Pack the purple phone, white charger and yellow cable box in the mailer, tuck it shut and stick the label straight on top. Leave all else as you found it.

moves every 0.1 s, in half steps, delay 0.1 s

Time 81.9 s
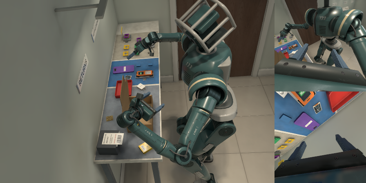C544 R448786626423564507466468412100e555777650 L489735468559535573568528432079e512764409

R459540529512494465500e424484498 L454638491450502536500e517452476
R463536524513474463500e436480499 L456636487451504538500e513456481
R468534521512464465500e442482498 L460638482451504538500e511474487
R471532518510462466500e444486494 L460638479452504537500e506498498
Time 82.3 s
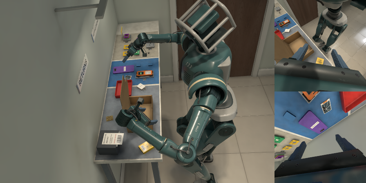C544 R440794632440579512461484409100e540775650 L480764467547570554560519422079e515753404

R474530516508462470500e447488488 L463634480452506537500
R478528514507464473500e452490485 L466626480454506535500
R482526513506468478500e458492486 L473602483462504530500
R487522509504474482500 L481574487472502523500
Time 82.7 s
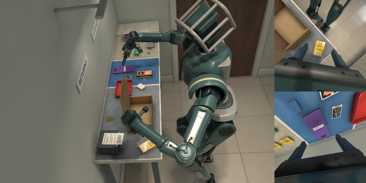C544 R434801635458591503484496401100e529772647 L472792463527593524553506415079e515755404

R492516506503482488500 L487548492482502516500
R495510503503490493500 L492530496490502510500
R497506502502496496500 L496514498
L499504498498500501500
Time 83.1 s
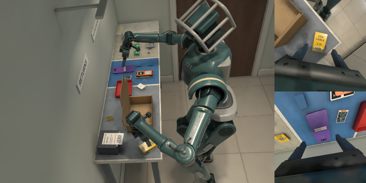C544 R432804637467594501498500400100e523771645 L469804461516598510551500414079e515757404

R500500500500500500500
hold
R500504500
R499522498
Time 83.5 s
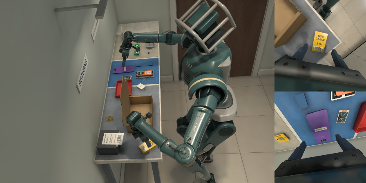C544 R432805637467595501499500400100e523771645 L469804461515598509551500414079e515758405

R499542496
R498560494500498500500
R498564494
R499560496
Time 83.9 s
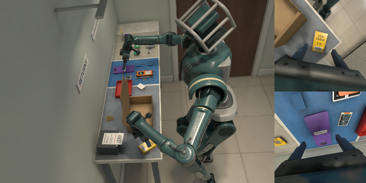C544 R432812636467595501499500400100e524773644 L469804461515598509551500414079e515758405

R499546498e503520488
R500526500
hold
R500500500
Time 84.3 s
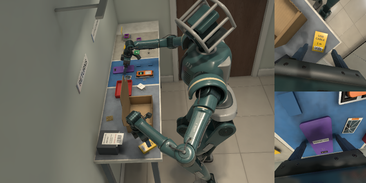C544 R432822636467595500500500400100e524777642 L469804461515598509551500414079e515758405

hold
R500500500500500500460
R500500500500500500460
R500500500500500500460
R500500500500500500460
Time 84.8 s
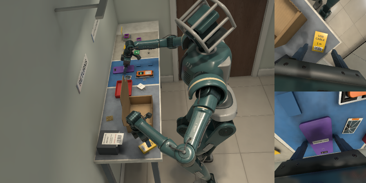C544 R432822636467594500500500400082e524777642 L469804461515598509551500414079e515758405

R500500500500500500460
R500500500500500500490
R500500500500500500490
R500500500500500500490
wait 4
R500482497502504499500
R503460490502510496500
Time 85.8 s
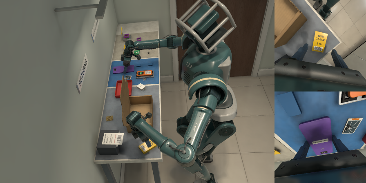C544 R432822636467595500500500400075e524777642 L469804461515598509551500414079e515758405

R512430472509520491500
R525412453512532486500
R536408430513542483500e454458498
R543414420513546483500e448442500
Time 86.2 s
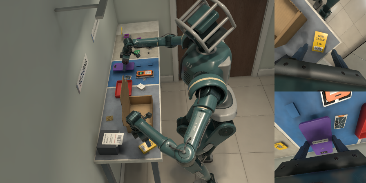C544 R435807629475596511482507402075e518771642 L469804461515598509551500414079e515758405

R547428422511544487500e453442499
R546440423506538491500e459450495
R549446421504536492500e460454489
R551446414503538493500e455442485
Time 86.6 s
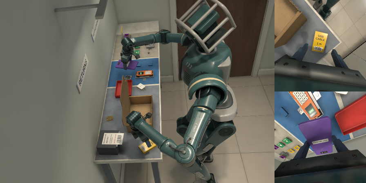C544 R445793612489597523455516412075e509761641 L469804461515598509551500414079e515758405

R554448404499540496500e456428487
R560450395498542497500e454418481
R562456391497542495500e453426469
R562462384494542495500e451430459
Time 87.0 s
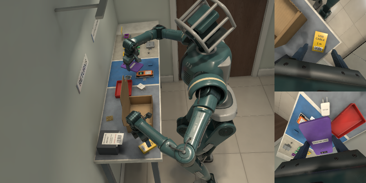C544 R454784595497597526435518426075e502749639 L469804461515598509551500414079e515757405

R556474376491540494500e449432446
R553486371491538494500e451432439 Le498502501
R542502369491536494500e454434429
R532520366491536494500e456446418
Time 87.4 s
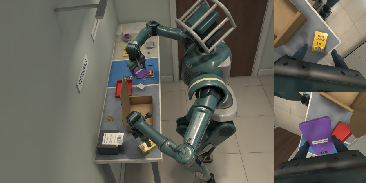C544 R466779571507598521417517447075e492735628 L469804461515598509551500414079e515758405

R516536368493536497500e456478404
R502546373498534501500
R490550377506532505500
R479550382514534512500
